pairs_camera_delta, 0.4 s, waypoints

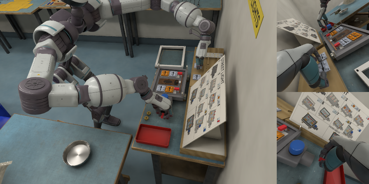R 135 125 1112, 11 70 71, 93 18 -32, 8, tips 22 44 153, 33 72 155, 9 72 154. L 407 -178 1348, 11 70 70, 26 -70 67, 26, tips 24 -26 134, 25 -90 135, 9 -56 78. Base. Camera 1769, -12 -69 -71

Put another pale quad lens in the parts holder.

R: position x=-1 y=+0 z=-1 rotation rx=+0.5 ry=+0.1 rz=-0.1 grip=-8 thumb thumb_x=+5 thumb_y=+26 thumb_z=-10 index index_x=-2 index_y=-16 index_z=-6 middle middle_x=-1 middle_y=-11 middle_z=-5 | L: position x=+4 y=+24 z=+21 rotation rx=+0.1 ry=+0.8 rz=-0.4 grip=-16 thumb thumb_x=+1 thumb_y=-6 thumb_z=-2 index index_x=+1 index_y=+8 index_z=-3 middle middle_x=+0 middle_y=+0 middle_z=+0 | base forward=+0 left=+0 turn_left=+0.0
